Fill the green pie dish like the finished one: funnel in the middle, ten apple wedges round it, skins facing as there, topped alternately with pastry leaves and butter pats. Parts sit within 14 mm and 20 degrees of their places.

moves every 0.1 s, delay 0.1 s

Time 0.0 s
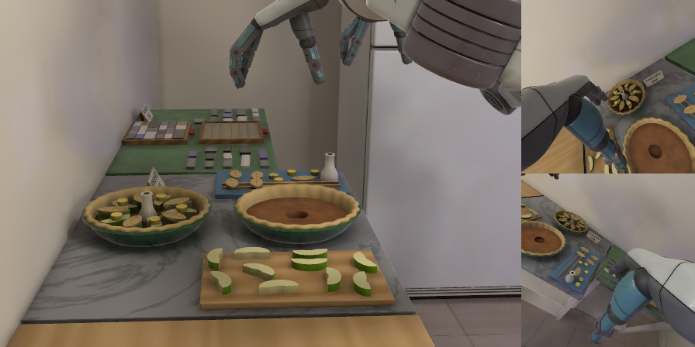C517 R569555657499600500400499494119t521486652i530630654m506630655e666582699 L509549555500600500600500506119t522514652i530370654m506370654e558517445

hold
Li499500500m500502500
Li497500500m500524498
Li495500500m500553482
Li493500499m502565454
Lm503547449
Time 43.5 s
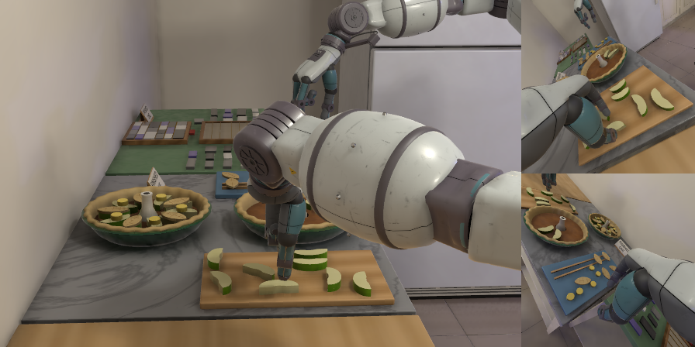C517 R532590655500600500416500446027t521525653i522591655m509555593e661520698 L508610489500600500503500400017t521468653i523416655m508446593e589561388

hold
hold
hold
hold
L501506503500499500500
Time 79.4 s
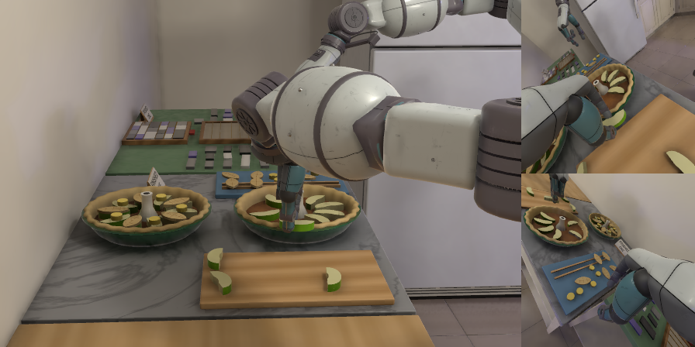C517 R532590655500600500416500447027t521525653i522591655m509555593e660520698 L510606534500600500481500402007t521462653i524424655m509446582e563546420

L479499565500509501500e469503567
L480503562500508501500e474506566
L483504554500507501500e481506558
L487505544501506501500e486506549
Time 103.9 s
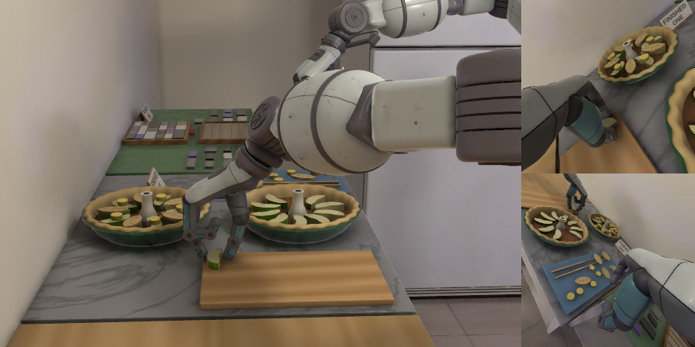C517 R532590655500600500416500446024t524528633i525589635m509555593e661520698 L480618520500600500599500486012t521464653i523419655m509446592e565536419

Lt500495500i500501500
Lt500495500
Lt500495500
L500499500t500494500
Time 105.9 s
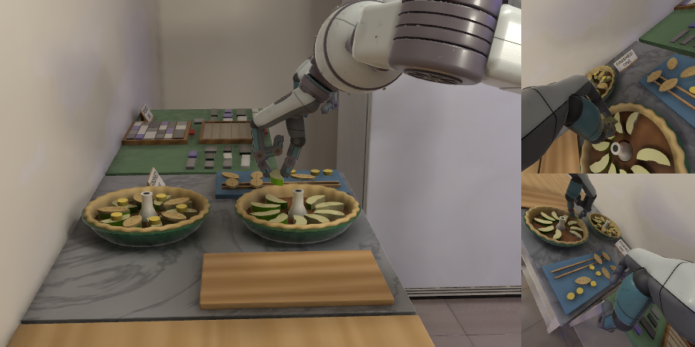C517 R532590655500600500416500446024t524528633i525589635m509555593e661520698 L511599575500600499600500493004t522458653i523422655m509445583e554521463

L514524526500499500500e494512527
L509521516t500496499i500505499e496510517
L504511507m500500501e498506508
Lt500497499i500504499m500500502
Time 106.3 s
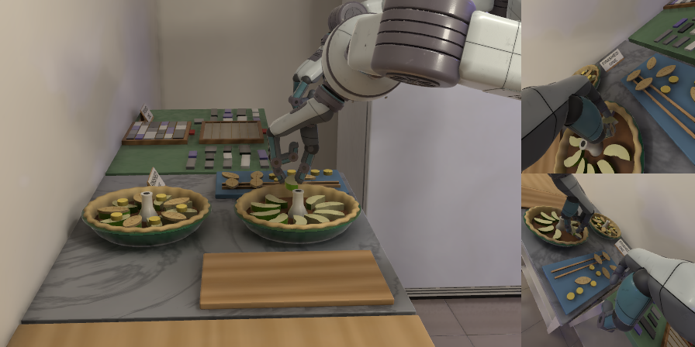C517 R532590655500600500416500446024t524528633i525589635m509555593e661520698 L517607585500600499600500495004t521458653i523421655m509445581e552525472

L500500500m500500503
hold
hold
L500505500
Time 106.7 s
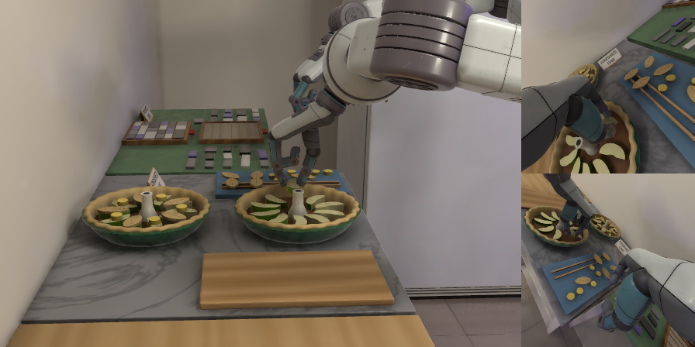C517 R532590655500600500416500446024t524528633i525589635m509555593e661520698 L517608585500600499600500495005t521458653i523422655m509445584e552525472

L500511500
L501515500
L501515500501501500500
L502513500
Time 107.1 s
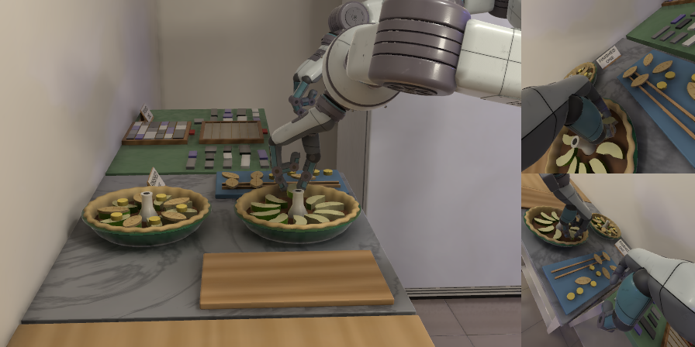C517 R532590655500600500416500446024t524528633i525589635m509555593e661520698 L517612585500600499600500494005t521458653i523422655m509445584e551528472

L501509500
L501504500e500499501
L500501500500501500500
hold
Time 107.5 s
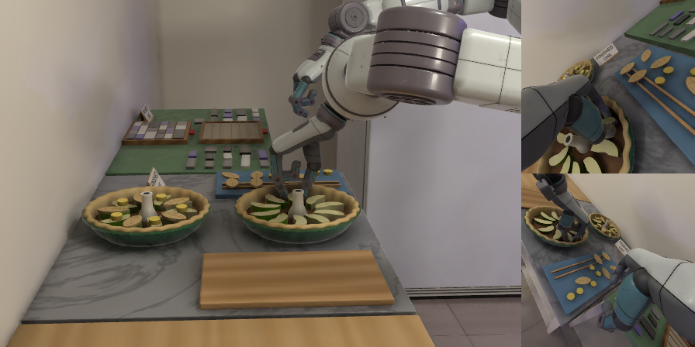C517 R532590655500600500416500446024t524528633i525589635m509555593e661520698 L517615585500600500600500494005t521458653i523422655m509445584e551530471

L500501500500500500500
hold
hold
Rt501498500i500502500 Lt500498500i500502500
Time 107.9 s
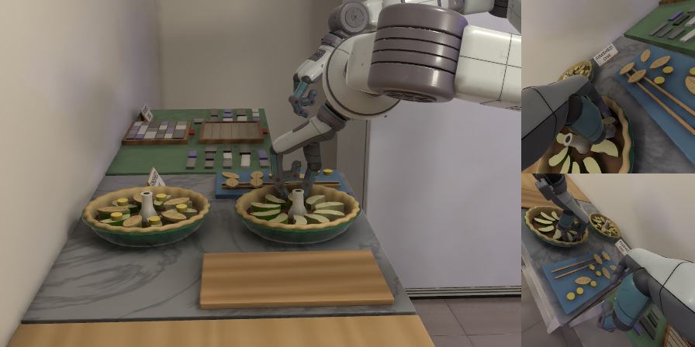C517 R532590655500600500416500446024t524528633i525589635m509555593e661520698 L518615585500600500600500493005t521458653i523422655m509445584e551529472

L500500500t500499500i500501500
Rt500498500i500502500 Lt500501500i500499500
hold
Lt500501500i500498500
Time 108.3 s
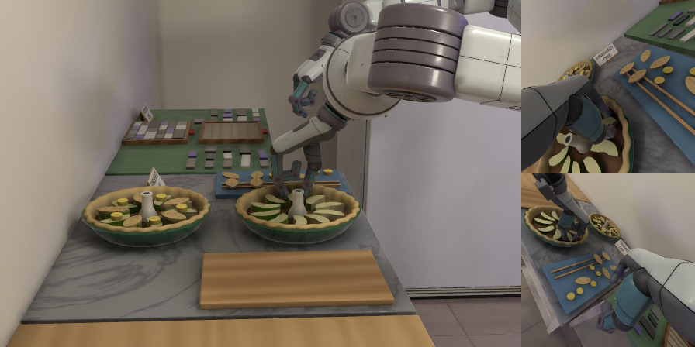C517 R532590655500600500416500446027t524526633i525591635m509555593e661520698 L518615585500600500600500493006t521460653i523421655m509445584e551529472

Lt500501500
Lt500504500i499495500
L500499500i499495500
L500494500i499495500
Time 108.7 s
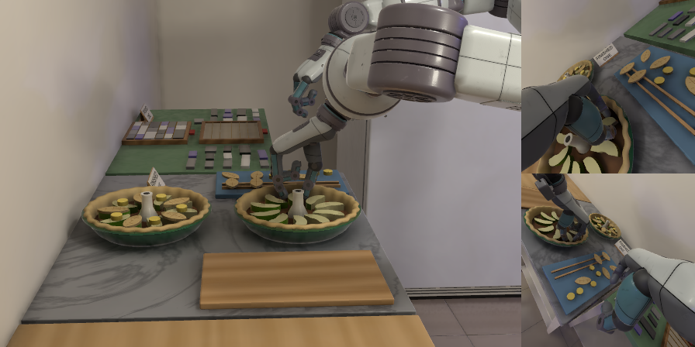C517 R532590655500600500416500446027t524525633i525591635m509555593e661520698 L518615585500600500600500493011t521462653i523418655m509445584e551529472

L500489499t501502500i500499500m500500501
L500483494500502500500t500502500i500502500m500501504
L502480488500503500500t500502500m500501506
L504478475500506500500m499500506e507484469
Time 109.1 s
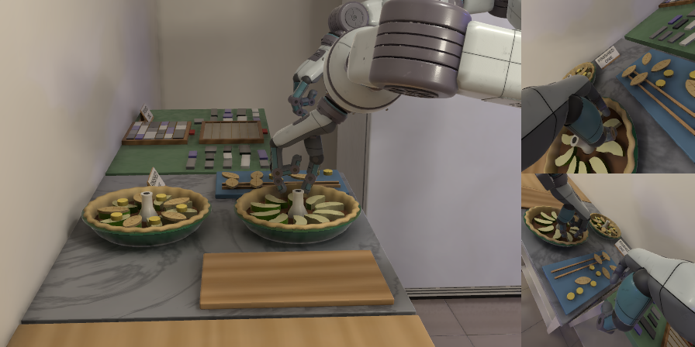C517 R532590655500600500416500446027t524525633i525591635m509555593e661520698 L518609583500600500600500491014t521465653i523417655m509446588e552526468

L506479462500509500500m499500503e511483452
L507479446500513500500m500500502e516487435
R499500499 L509482436500516499500m500500502e522493421
R495503498 L510482430500517499500e530493414
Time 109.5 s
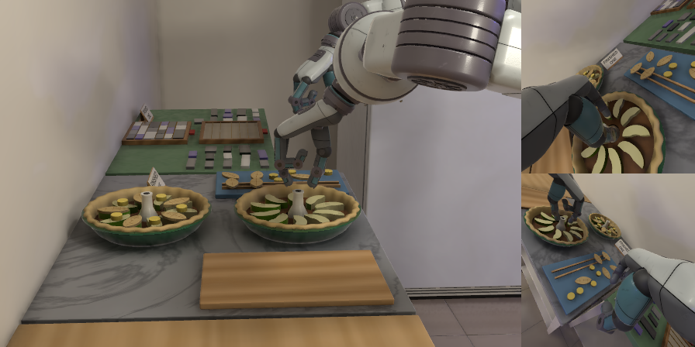C517 R532590655499600500416500446027t524525633i525591635m509555593e661520698 L520601564499600500597501475014t521466653i523417655m509446592e558521444

R491510496500499499500 L511487428500517499500e536498415
R481515494500498500500 L510488428500518499500e543500416
R473518492501498500500 L510490431500517499500e546506422
R472516492501498500500 L508493445500513499500e539506442
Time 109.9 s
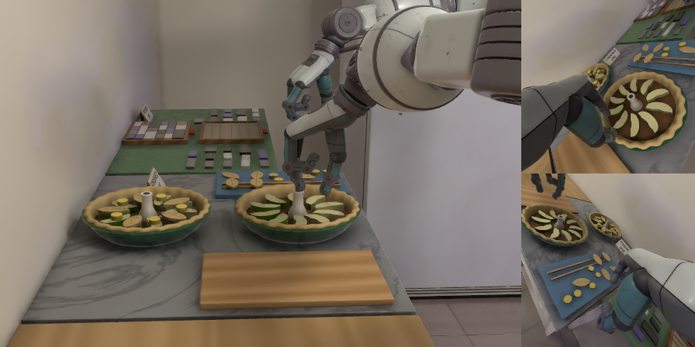C517 R527594653500600500417500445027t524525633i525591635m509555593e656525699 L524596539499600500589501455014t521466653i523417655m508446593e569520419

R477512493 L505497462500509499500e529505460
R480508496 L504497473500507499500e521504475
R482509496500499500500e475581497 L504497476500507499500e520504476
R481509495e473570491 L503497475500506499500e521505477
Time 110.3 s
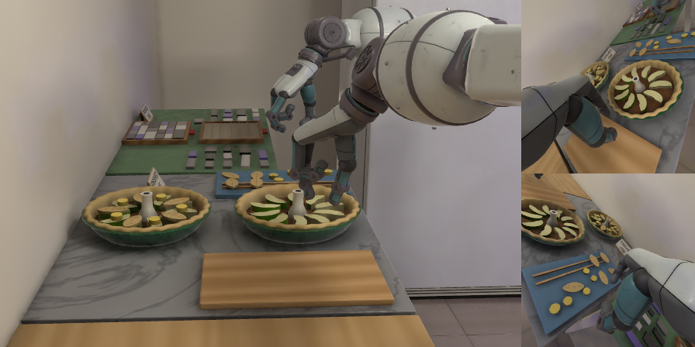C517 R517599650500600500417500444027t524525633i525591635m509555593e643560701 L527594522499600500582501443014t521466653i523417655m508446593e584523397

R477509491501498500500e468558487 L504497469500507499500e524505474
R469514488501498500500 L506497458500510500500e534508467
R461517486501497500500 L507496450500512500500e542510462
R454519484501497500500 L508496442500514499500e548515460
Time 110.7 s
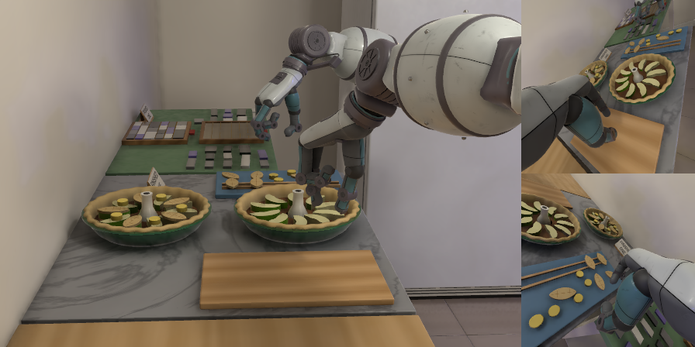C517 R505604647500600500419500441027t524525633i525591635m509555593e628582694 L529593507499600500574501432014t521466653i523417655m508446593e597526385

R450520482501497500500 L509495436500516499500e552519461
R453521483501497501500e451534466 L509495439500515499500e548520467
R460519485501497501500 L508496448500513499500e540516475
R471518490 L506497463500509499500
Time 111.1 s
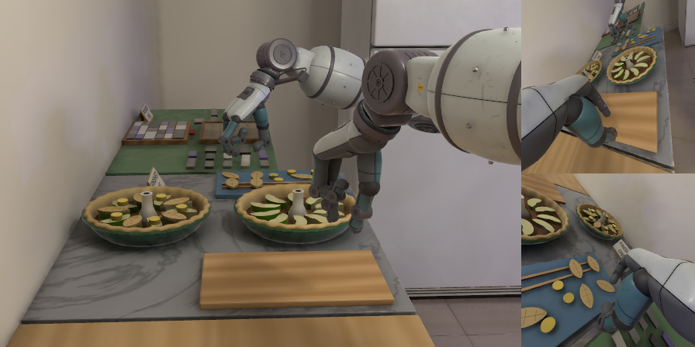C517 R487612640501600500422500438027t524525633i525591635m509555593e608596681 L532591483499600501559501419014t521466653i523417655m508446593e616533371

R481515495501499501500 L503497477499506499500
R490509498 L501498488
hold
L500500499500500500500
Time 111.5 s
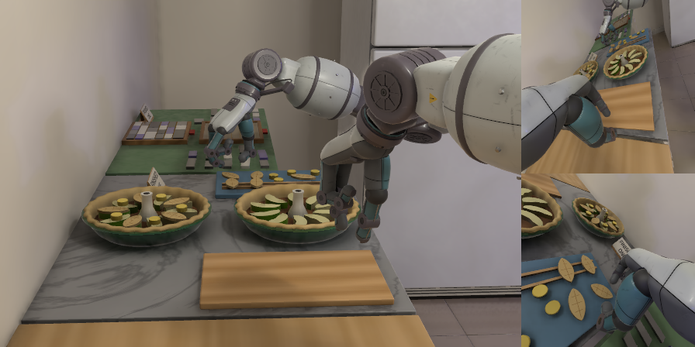C517 R481616639500600500422500437027t524525633i525591635m509555593e604598678 L533590477500600500554500416014t521466653i523417655m508446593e620535369

L500500500
hold
hold
Re503487507
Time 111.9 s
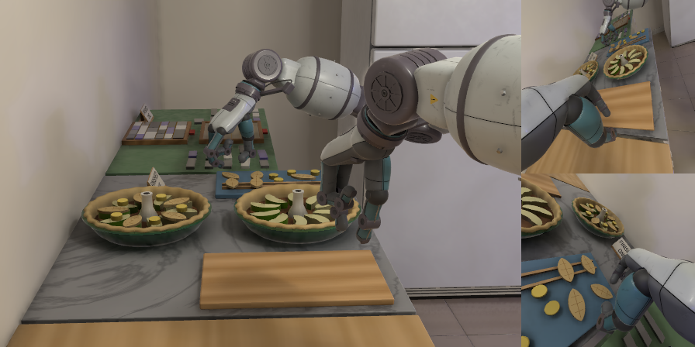C517 R482616639500600501422500437027t524525633i525591635m509555593e604598678 L533590477500600500554500416014t521466653i523417655m508446593e620535369

Re504477512
Re505472514
R500500500499499500500e504475512
R500499500e504475511
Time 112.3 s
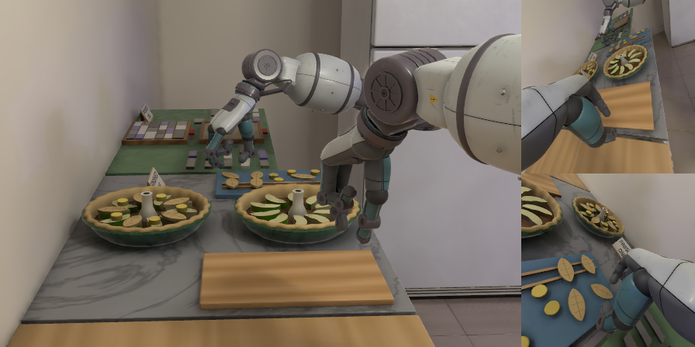C517 R482616639500600501422501437027t524525633i525591635m509555593e605591681 L533590477500600500554500416014t521466653i523417655m508446593e620535369

Re503476510
Re503477509
R500500500e501478507
Re502479506
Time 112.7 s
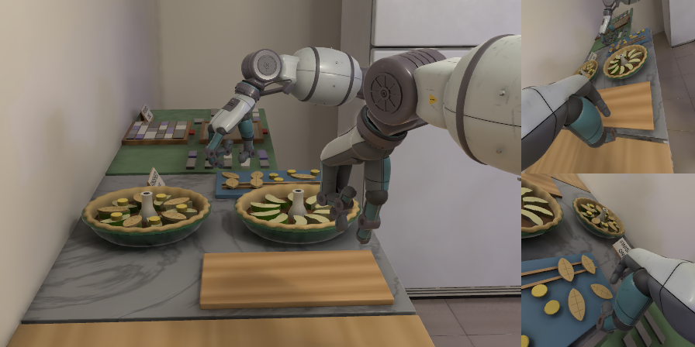C517 R482616639500600500423500437027t524525633i525591635m509555593e607579686 L533590477500600500554500416014t521466653i523417655m508446593e620535369

Re502479506
R500500499e501480505
R500500499500500500500e501481504
Re500482503
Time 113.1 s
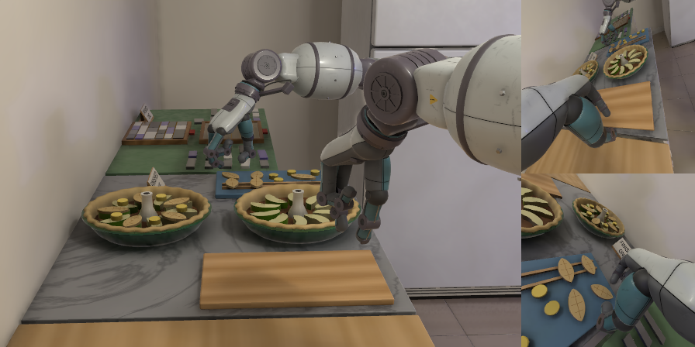C517 R482616639500600500423500437027t524525633i525591635m509555593e607573688 L533590477500600500554500416014t521466653i523417655m508446593e620535369

Re501483503
Re501482503
Re500483502
R500499500e501484502
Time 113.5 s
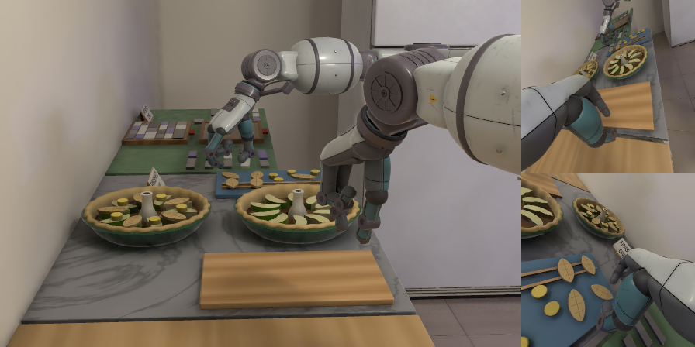C517 R482616639500600500422500437027t524525633i525591635m509555593e607564689 L533590477500600500554500416014t521466653i523417655m508446593e620535369

Re499484501
Re500485501
Re498484500
Re498484500
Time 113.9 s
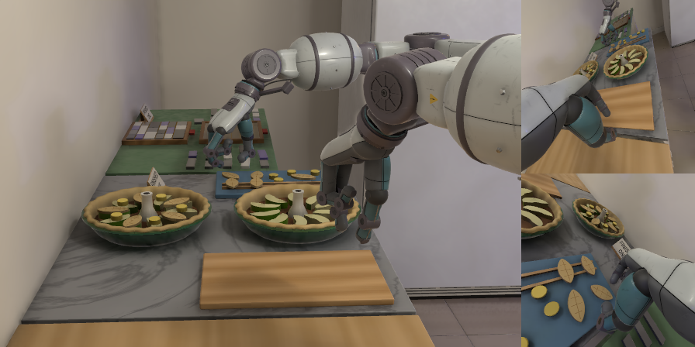C517 R482616639500600500422500437027t524525633i525591635m509555593e607559689 L533590477500600500554500416014t521466653i523417655m508446593e620535369

Re499484500
Re499485500
Re500484500
Re498485499
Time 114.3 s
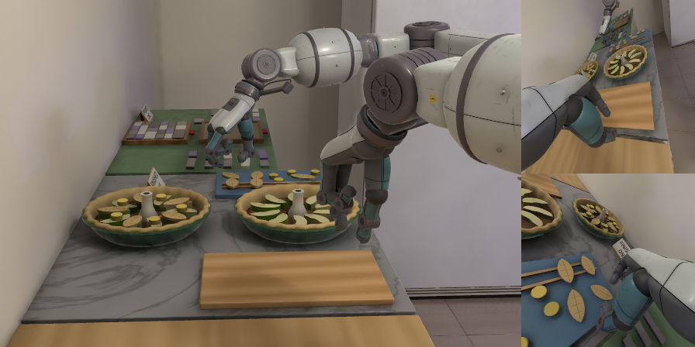C517 R482616639500600500422500437027t524525633i525591635m509555593e607553689 L533590477500600500554500416014t521466653i523417655m508446593e620535369

Re497482498
R500499500e497483498
Re498484498 Le500500500
hold
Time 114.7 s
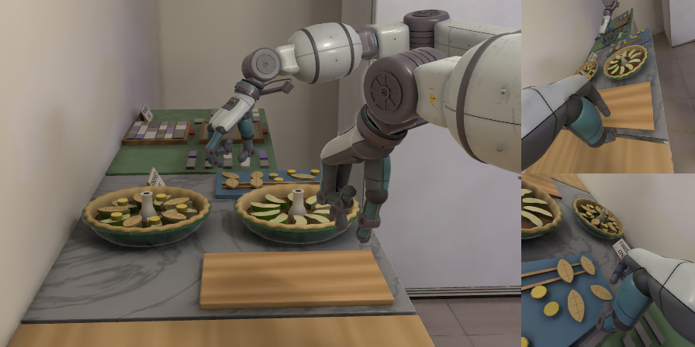C517 R482616639500600500422500437027t524525633i525591635m509555593e606545689 L533590477500600500554500416014t521466653i523417655m508446593e620535369

hold
hold
hold
R500509497e497498499
R500517494
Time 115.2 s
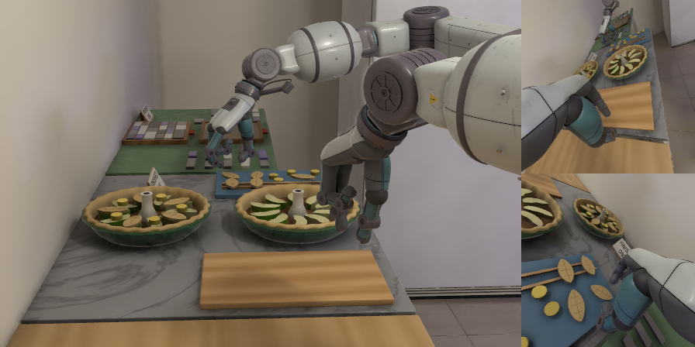C517 R482617639500600500422500437027t524525633i525591635m509555593e606544688 L533590477500600500554500416014t521466653i523417655m508446593e620535369

R501518492 L500500500
R500513493
R500508495501501500500
R500505498
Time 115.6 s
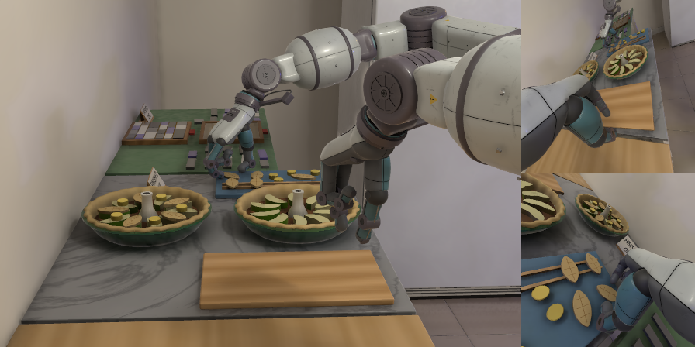C517 R481623636500600500422500437027t524525633i525591635m509555593e604545688 L533590477500600500554500416014t521466653i523417655m508446593e620535369

R501504499500500500500
R501505500
hold
hold
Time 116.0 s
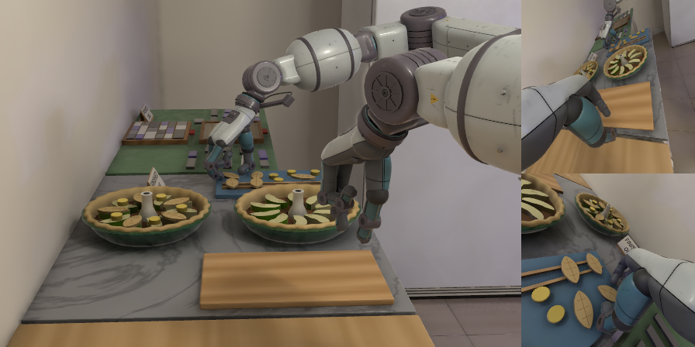C517 R481623636499600500422500437027t524525633i525590634m509555593e604545688 L533590477500600500554500416014t521466653i523417655m508446593e620535369

Ri499501501
Ri499502501
hold
R500502500t500504500i500498501
R500499500t500505500i500496501
R500498500
R500498501t500503500i501495500
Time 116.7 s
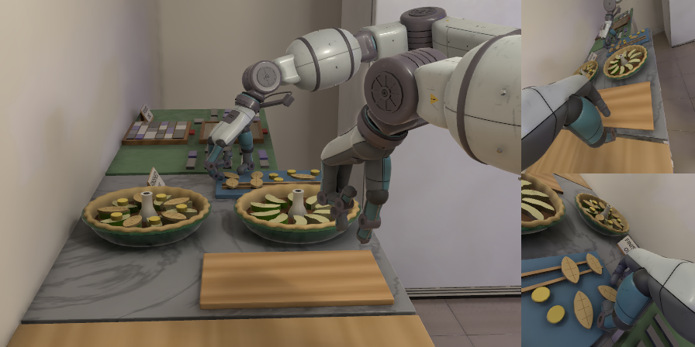C517 R482623636500600500422500437022t524529633i525588635m509555593e604545688 L533590477500600500554500416014t521466653i523417655m508446593e620535369

Rt500502500i501495500
R500499500t500502500i501495500
Rt500502500i500495500
Rt500503500i500495500
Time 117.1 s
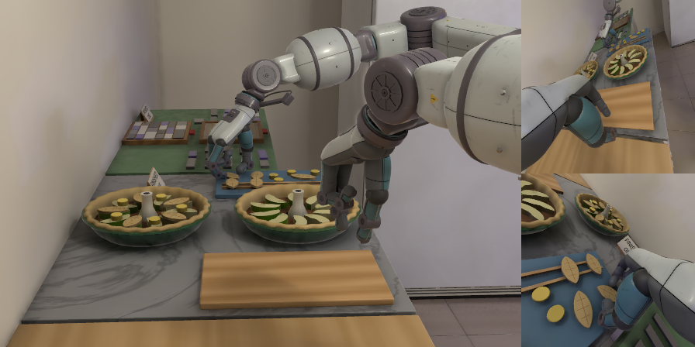C517 R482622636500600500422500437015t524532633i526581635m509555593e604545688 L533590477500600500554500416014t521466653i523417655m508446593e620535369

Rt500503500i501495500
Rt500503500i501495500
Rt500499500i500499500
Rt500501499i500498499m500500498
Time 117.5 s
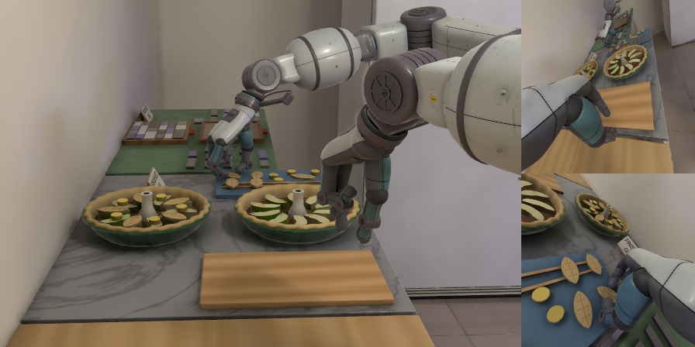C517 R482622636500600500422500437012t524534634i527577636m509555593e604545688 L533590477500600500554500416014t521466653i523417655m508446593e620535369

Rt500502498m500499496
Rt500503499i500497499
R500499500t500503499m500500496
R500496500m500500496
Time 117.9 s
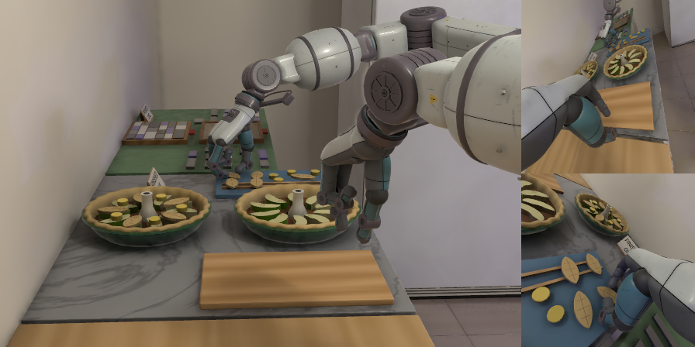C517 R482622636500600500422500437011t525535633i526577635m509554588e604545688 L533590477500600500554500416014t521466653i523417655m508446593e620535369

R502493498500499500500m500500496
R505490494500497500500m500500497
R510489487500493500500
R517488478500488500500t500503499i501496499m500501499
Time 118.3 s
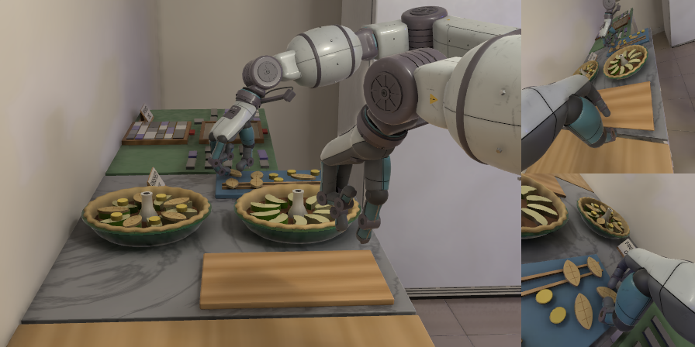C517 R484619633500600500425500434010t525535633i526577635m509554584e605544688 L533590477500600500554500416014t521466653i523417655m508446593e620535369

R525489469500483499500e503496502
R532489460500478499500e501496500
R536488453500475499500e499497499
R539490450499474499500e496499498
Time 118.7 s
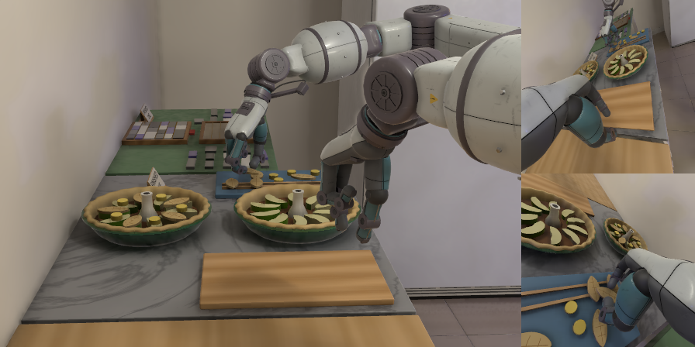C517 R495614618500600501446501416010t525536633i527576636m509555583e606543689 L533590477500600500554500416014t521466653i523417655m508446593e620535369

R540491449499473499500e493498496
R540493450499472499500e489498494
R540494449499472499500e486498492
R540496449499473499500e482498489
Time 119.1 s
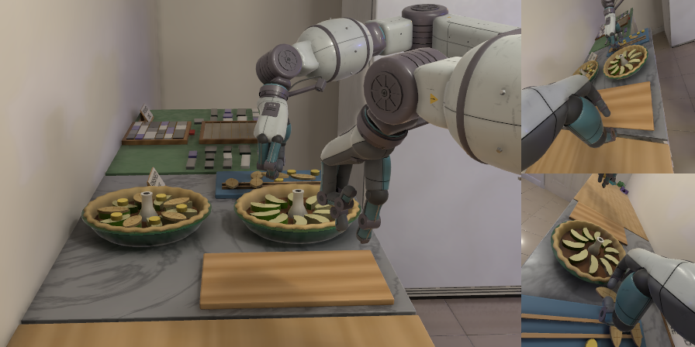C517 R511611598499600501481501402009t525536633i527576635m509555583e603542687 L533590477500600500554500416014t521466653i523417655m508446593e620535369

R539498449499473498500e479497487
R539499450500473498500e477497485
R535500455500476499500e476497484
R530501462499480499500e479497485
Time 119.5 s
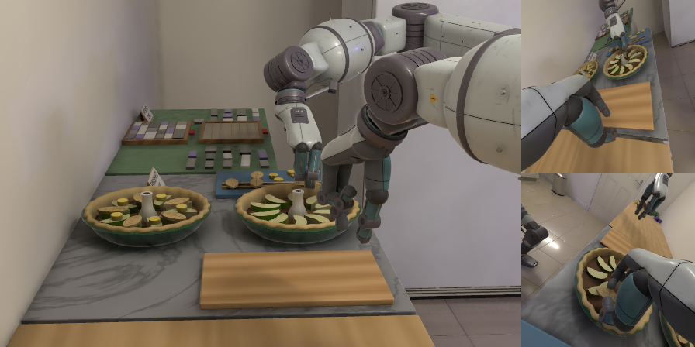C517 R524611580499600501513501401009t525536633i527576635m509555583e597541683 L533590477500600500554500416014t521466653i523417655m508446593e620535369

R522502472499485499500e483500487
R515501481499489499500
R508501490500494499500
R503501496
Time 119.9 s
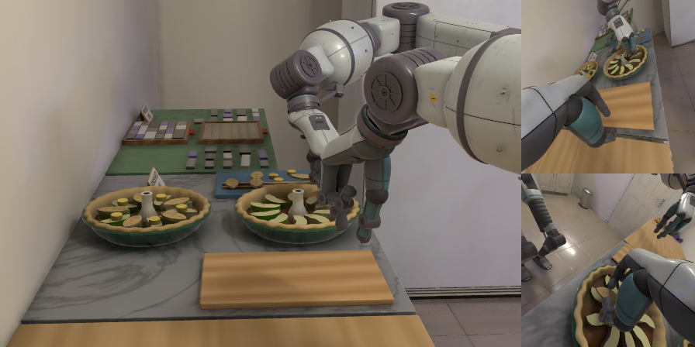C517 R532611570500600501533501405009t525536633i527576635m509555583e589541677 L533590477500600500554500416014t521466653i523417655m508446593e620535369

hold
R500500500
hold
R500501501
R500507503499500500500
R500512506
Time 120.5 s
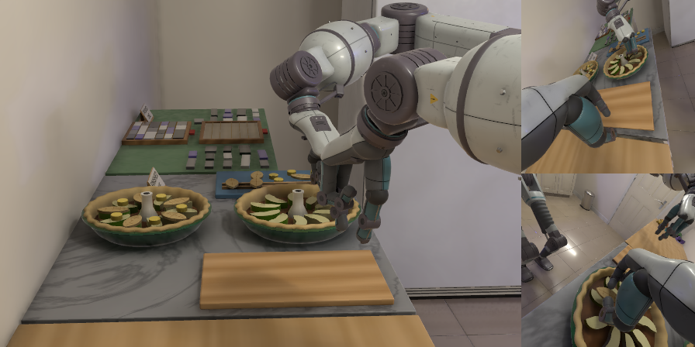C517 R532612570500600501533500405009t525536633i527576635m509555583e589542678 L533590477500600500554500416014t521466653i523417655m508446593e620535369

R500513506
R500509503
R500505500
hold
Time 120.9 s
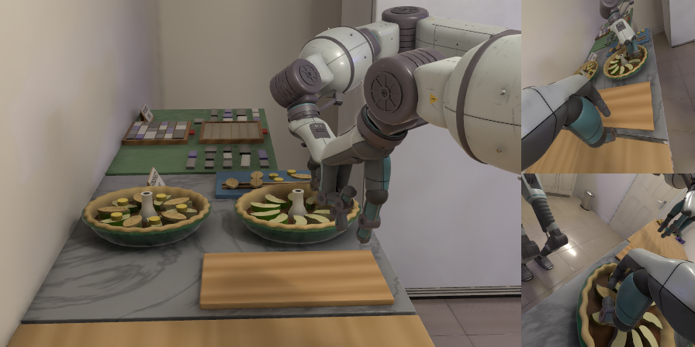C517 R532616571500600500533500405009t525536633i527576635m509555583e590544678 L533590477500600500554500416014t521466653i523417655m508446593e620535369

hold
hold
R500499500t500502500i500498499
Rt500501500i500499500
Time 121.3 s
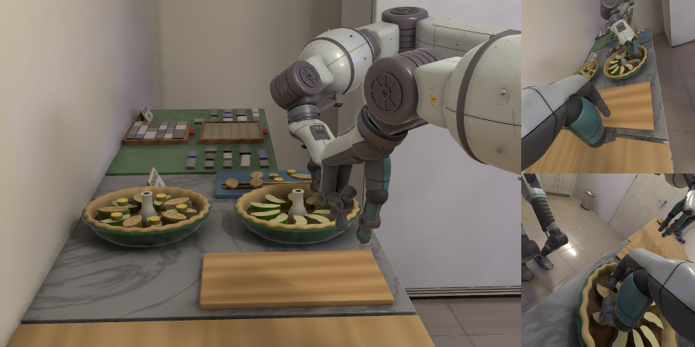C517 R532616571500600500533500405009t525536633i527575635m509555583e590544678 L533590477500600500554500416014t521466653i523417655m508446593e620535369

R500499500t500499500i500501500
hold
Rt500498500i500502500
Rt500497500i499505500m500500503
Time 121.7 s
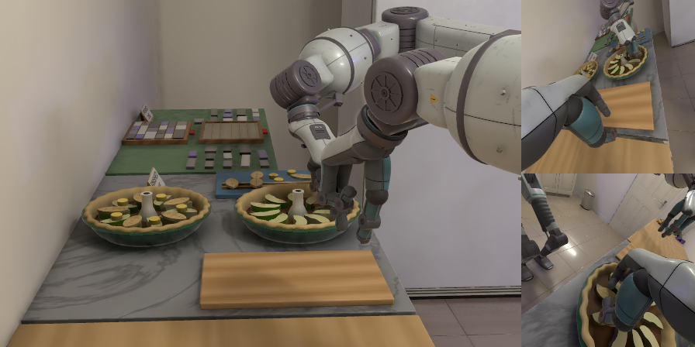C517 R532616571500600500533500405011t525534633i527577635m509555583e590544678 L533590477500600500554500416014t521466653i523417655m508446593e620535369

Rt500494500i499508500m500499506
Rt500492500i499510499m500500507
Rt500495500i499508500m500500505
R500499500i499504500m500500503
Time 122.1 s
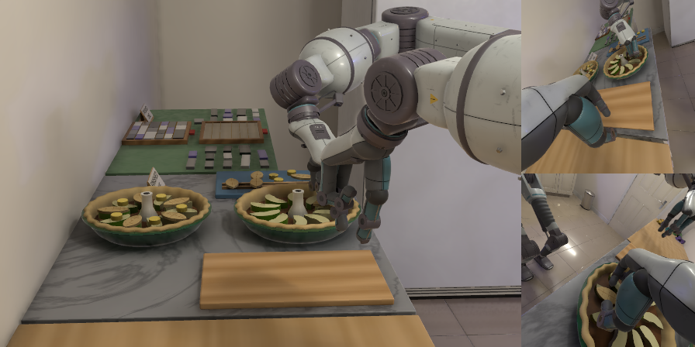C517 R532616571500600500533500405024t525527633i525587635m509555591e590544678 L533590477500600500554500416014t521466653i523417655m508446593e620535369

R500496501500501500500t500501500
R499492503500503500500m500500501
R495491510500508500500e511494508
R490491519500515500500e519495513
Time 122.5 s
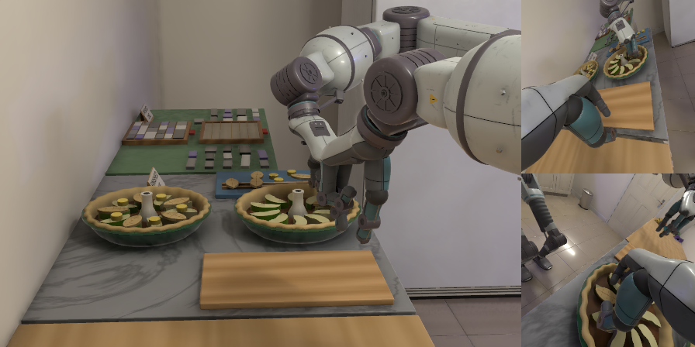C517 R532614572500600500530500405024t524527633i525588635m509554592e591543679 L533590477500600500554500416014t521466653i523417655m508446593e620535369

R484493531500524500500e529498520
R480495541500531501500e537501524
R476499549500537501500e542504524
R473499553500541501500e544504523
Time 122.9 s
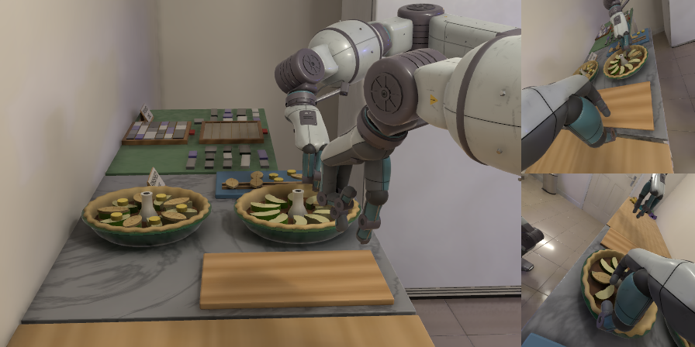C517 R524611588500600500488500401024t524527633i525588635m509554592e605542688 L533590477500600500554500416014t521466653i523417655m508446593e620535369

R472501555501543500500e540505520
R472502556501544500500e537506517
R471504556501544501500e532505513
R472505556501543501500
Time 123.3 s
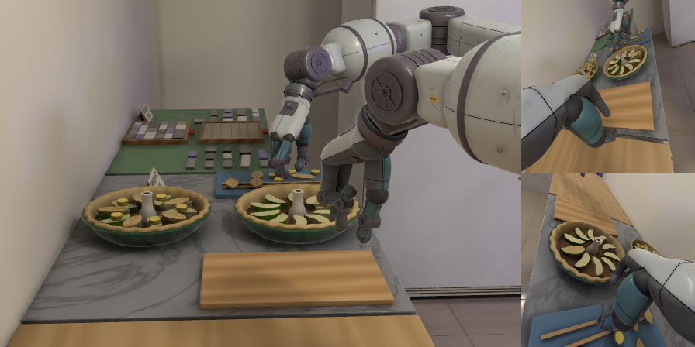C517 R513612610501600499434500425024t524527633i525588635m509554592e620545695 L533590477500600500554500416014t521466653i523417655m508446593e620535369

R472505555501542501500
R473506552501541501500
R476506546502536502500
R481506537502529501500
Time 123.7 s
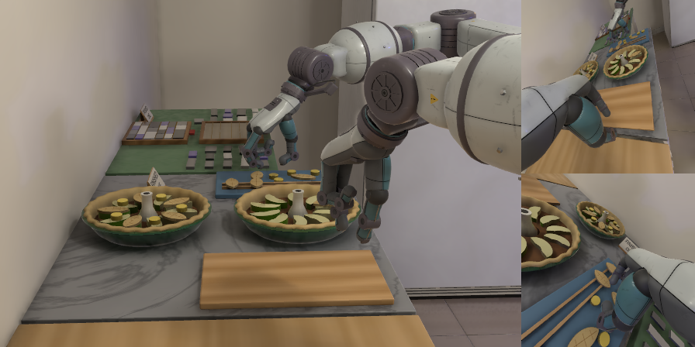C517 R503615631501600498404500471024t524527633i525588635m509554592e625547697 L533590477500600500554500416014t521466653i523417655m508446593e620535369

R487505525502520501500
R491504515501513501500e497498499
R495502507e498497499
R498500502501502501500
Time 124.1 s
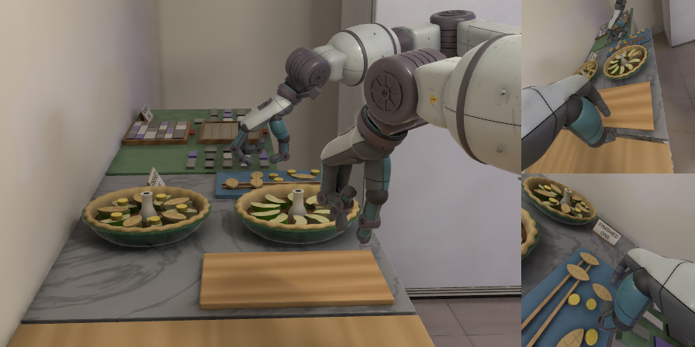C517 R499616638500600499400500491024t524527633i525588635m509554592e625547697 L533590477500600500554500416014t521466653i523417655m508446593e620535369

hold
hold
R500500500
R498500498500501500500t500501500i500499500
R495499493500503500500t500503499i501497499m500500498
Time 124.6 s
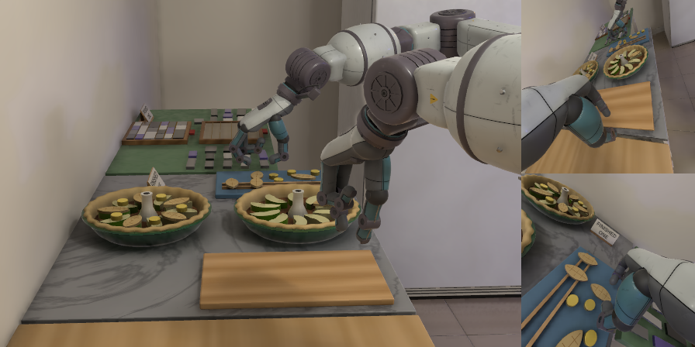C517 R499616639499600500400499491024t524527633i525588635m509554592e625546697 L533590477500600500554500416014t521466653i523417655m508446593e620535369

R489498483501505499500t499502500i500499500m500500501
R482498471501509499500t500501500i500499500m500500501
R476497463501511500500t500502500i500498500m500500498e458484480
R474497460500512500500t500501500i500500501m499500500
